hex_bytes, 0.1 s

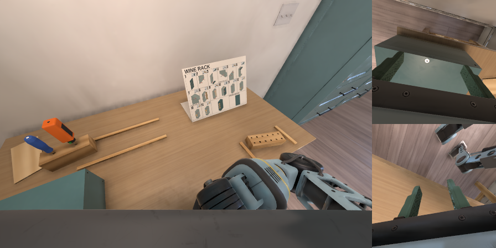R 62 468 29, -1 100 -1, -43 -1 -90, 50. L -727 394 -148, 1 100 0, -43 0 90, 110. Base. Head 0 50. Camera 573, 0 77 64, 100 0 0

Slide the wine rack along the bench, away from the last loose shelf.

8008008008008008008C48317F0805800800800000800800800800800
